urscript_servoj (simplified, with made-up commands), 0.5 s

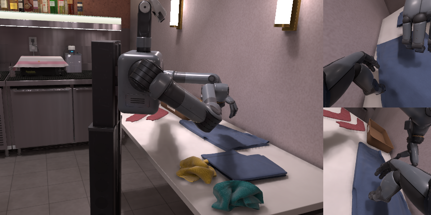R joints 57 4 -65 91 54 -64 1, 415 267 905, -1 0 -100, 6 100 0, 52, tips 17 13 124, 27 81 125, 6 81 125, -16 81 121. L joints -6 72 2 109 83 -57 -20, 512 420 907, 0 1 -100, -84 54 1, 52, tips 17 -12 124, 27 -81 125, 6 -81 125, -16 -81 121. Torso joints 660. Base. Camera 176 -1272 1367, -3 97 -25, 100 4 4
right: servoj([0.9870, 0.0650, -1.1345, 1.5821, 0.9365, -1.1161, 0.0133])
right: rq_move(118)
right: set_thumb([0.017, 0.013, 0.124])
right: set_index([0.027, 0.081, 0.125])
right: set_middle([0.006, 0.081, 0.125])
right: set_ring([-0.016, 0.081, 0.121])
left: servoj([-0.0990, 1.2485, 0.0289, 1.9048, 1.4520, -1.0018, -0.3560])
left: rq_move(117)
left: set_thumb([0.017, -0.012, 0.124])
left: set_index([0.027, -0.081, 0.125])
left: set_middle([0.006, -0.081, 0.125])
left: set_ring([-0.016, -0.081, 0.121])
set_torso([0.660])
set_base([0.000, 0.000, 0.0000])

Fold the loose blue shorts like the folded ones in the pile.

right: servoj([1.0241, -0.0061, -1.1474, 1.4531, 1.1640, -1.0887, -0.3573])
left: servoj([0.1831, 1.1499, -0.1488, 1.6771, 1.6062, -1.1641, -0.7844])
left: rq_move(116)
set_base([0.000, 0.000, -0.0003])
